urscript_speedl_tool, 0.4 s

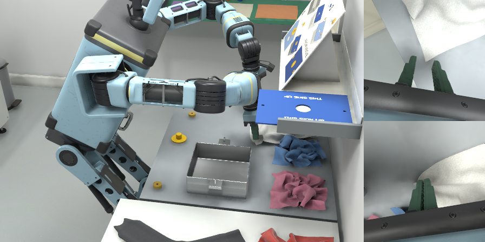R 250 1009 1484, 17 98 -6, 31 0 95, 2. L 274 965 1702, 16 98 -9, -73 6 -68, 31. Base. Camera 1041, -1 53 85, 100 2 0

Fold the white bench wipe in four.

speedl(in_tool([0.000, 0.000, 0.000, 0.00, 0.00, 0.00]), a=5) # right
rq_move(246) # right
speedl(in_tool([0.002, 0.004, 0.031, -0.11, -0.09, 0.60]), a=5) # left
rq_move(183) # left
set_base([0.000, 0.000, 0.000])
